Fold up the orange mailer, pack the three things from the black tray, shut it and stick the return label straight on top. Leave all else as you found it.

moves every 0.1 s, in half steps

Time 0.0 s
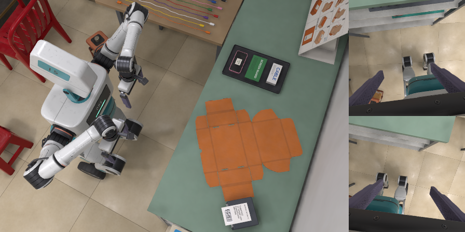C568 R423838351500600500462500407128e362789312 L435845419500600500462500407128e442793492

hold
R500496500 L500496500
R500488500e500488500 L500488500e500488500
R500476500e500474500 L500476500e500474500
R500464500e500462500 L500464500e500464500
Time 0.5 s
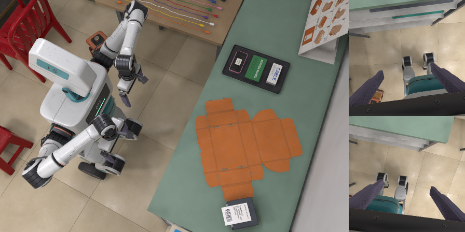C568 R423834351500600500462500407128e362786312 L435841419500600500462500407128e442790492

R500456500e500458500 L500456500e500460500
R500448500e501456503 L500446500e499456497
R500452500e501458503 L500452500e499456497
R500458500e500460500 L500458500e500458500
R500460500e500460500 L500462500e500460500
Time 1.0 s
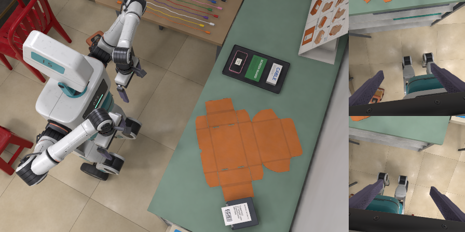C568 R423821351500600500462500407128e362775312 L435828419500600500462500407128e442778492

R500462500e500460500 L500462500e500460500
R500460500e500460500 L500462500e500460500
R500460500e500460500 L500460500e500460500
R500462500e500460500 L500462500e500460500
R500462500e500460500 L500462500e500460500
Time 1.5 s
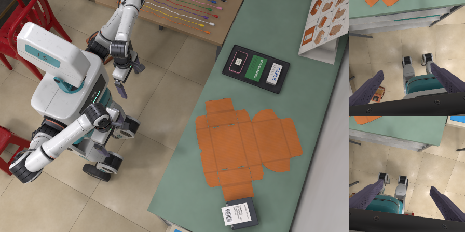C568 R423810351500600500462500407128e362764312 L435818419500600500462500407128e442767492

R500460500e500460500 L500460500e500460500
R500458500e500460500 L500458500e500460500
R500460500e500460500 L500460500e500460500
R500460500e500460500 L500460500e500460500
R500462500e500460500 L500462500e500460500
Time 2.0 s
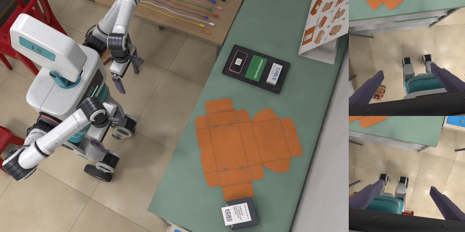C568 R423799351500600500462500408128e362753313 L435806419500600500462500407128e442756492

R500464500e501460498 L500464500e502462501
R500474500e499462496 L500472500e503462503
R500486500e499476496 L500484500e501476503
hold
hold
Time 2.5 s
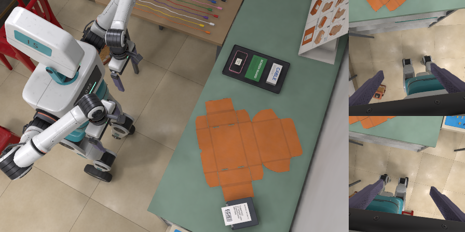C568 R423794351500600500462500408128e362745312 L435802419500600500462500407128e442749492

hold
hold
hold
R500498500 B500500502
B500500507
B500500515
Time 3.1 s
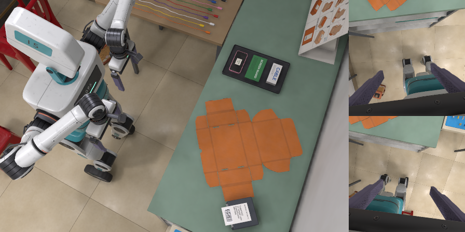C568 R423794352500600500463500407128e363745312 L435801419500600500463500407128e441749493

B500500524
R501500503 B500500533
B500500541
L499500502 B500500548
B500500555
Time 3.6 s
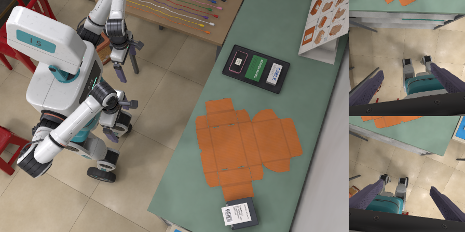C568 R433794363500600500478500403128e377745314 L434802431500600500478500403128e431749503

B500500561
B500500567
B500500571
B500500575
L499500502 B500500578
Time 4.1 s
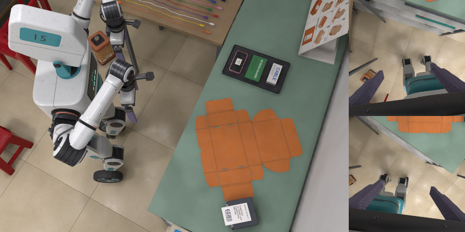C568 R444794382500600500501500400128e404745322 L429801449500600500501500400128e407749519

B500500580
R501500503 B500500581
B500500582
R500500500 B500500581
B500500579
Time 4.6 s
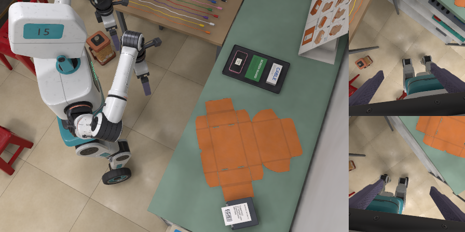C568 R452794413500600500534500406128e431745340 L415802471500600500535500406128e374749529

B500500576
B500500573
B500500569
B500500564
B500500557
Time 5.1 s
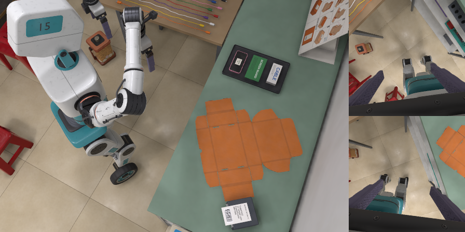C568 R451794435500600500556500417128e450745363 L401802483500600500556500417128e344749529

B500500550
R501500498 L503500499 B500500543
B500500536
B500500528
B500500520
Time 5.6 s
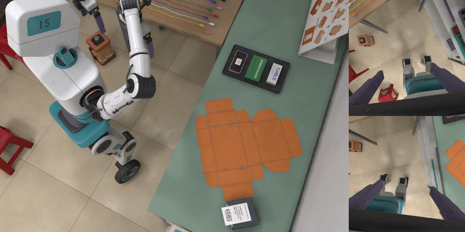C568 R447794450500600500569500427128e458745377 L391802489500600500569500427128e328749525

B500500511
R501500498 B503500503
B514500499
B530500499
B544500500
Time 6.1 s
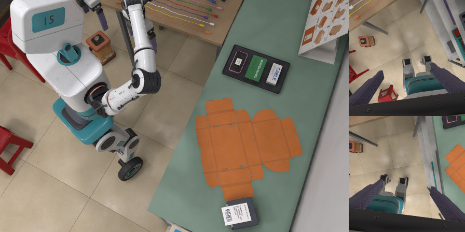C568 R452794456500600501569500428128e463745383 L396801494501600500569500428128e330749529

B551500500
B551500500
B544500500
B531500500
B514500499
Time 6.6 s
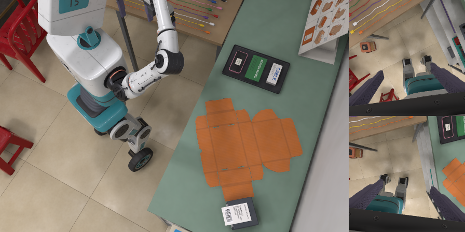C568 R470794473500600500569500428128e480745400 L413802511500600499569500428128e348749546

B502500497
B498500490
B498500481
B500500473
L504500501 B501500465
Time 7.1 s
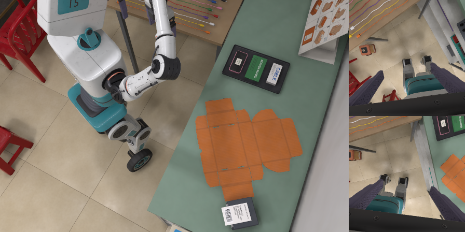C568 R471794466500600500564500424128e478745395 L417802508500600500565500424128e354749548

R501500498 B501500457
L501500498 B500500450
B500500444
B500500438
R501498498 B500500432
